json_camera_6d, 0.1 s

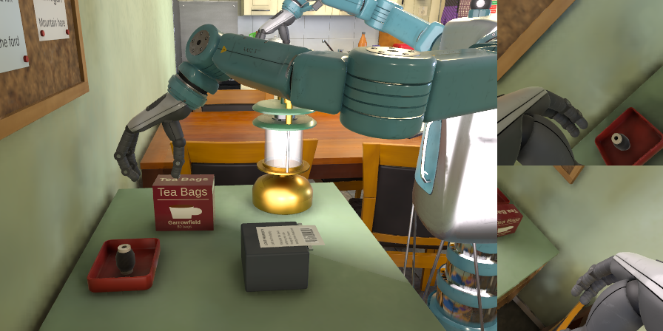R 69 -309 1207, 0 95 32, -98 7 -18, 44, tips 15 17 125, 24 76 125, 7 76 126. L -159 9 706, -1 95 32, 100 -2 7, 52, tips 15 -13 124, 24 -80 126, 6 -80 126. Base. Camera 441, 0 -95 -32
{"right": {"position": [0.069, -0.309, 1.207], "rotation": [0.193, 0.317, -0.929, -0.981, 0.066, -0.182], "gripper": 0.044, "thumb": [0.015, 0.017, 0.125], "index": [0.024, 0.076, 0.125], "middle": [0.007, 0.076, 0.126]}, "left": {"position": [-0.159, 0.009, 0.706], "rotation": [-0.071, -0.324, 0.944, 0.997, -0.016, 0.069], "gripper": 0.052, "thumb": [0.015, -0.013, 0.124], "index": [0.024, -0.080, 0.126], "middle": [0.006, -0.080, 0.126]}, "base": [0.000, 0.000, 0.000]}

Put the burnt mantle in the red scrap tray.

{"right": {"position": [0.068, -0.309, 1.208], "rotation": [0.193, 0.317, -0.928, -0.981, 0.066, -0.182], "gripper": 0.044, "thumb": [0.015, 0.017, 0.125], "index": [0.024, 0.077, 0.125], "middle": [0.007, 0.076, 0.126]}, "left": {"position": [-0.158, 0.007, 0.705], "rotation": [-0.071, -0.323, 0.944, 0.997, -0.022, 0.068], "gripper": 0.052, "thumb": [0.015, -0.013, 0.124], "index": [0.024, -0.081, 0.126], "middle": [0.006, -0.080, 0.126]}, "base": [0.000, 0.000, 0.000]}
